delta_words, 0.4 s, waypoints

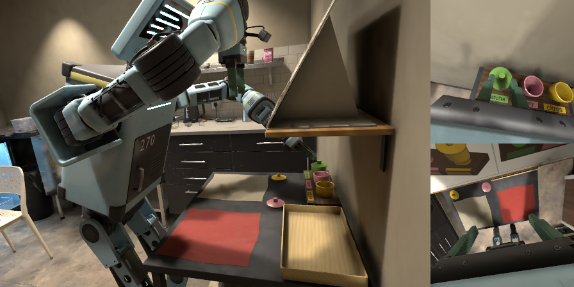R 60 41 742, 0 100 0, -26 0 -96, 110. L 361 335 992, 69 69 -21, -27 -2 -96, 33. Base. Camera 438, -2 24 97, 100 9 0

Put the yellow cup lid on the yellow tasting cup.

R right 0 L left 114 up 5 away 31 tipaway 0 B500500500
